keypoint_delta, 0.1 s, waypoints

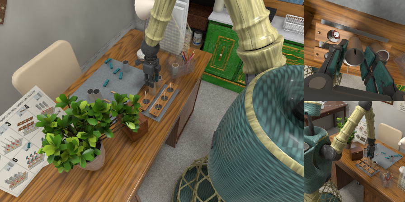R -21 786 720, 0 100 1, 51 -1 86, 38. Base. Camera 942, -2 80 59, 100 3 0

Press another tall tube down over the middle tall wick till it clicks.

R500502501519500532480501467 B500500500
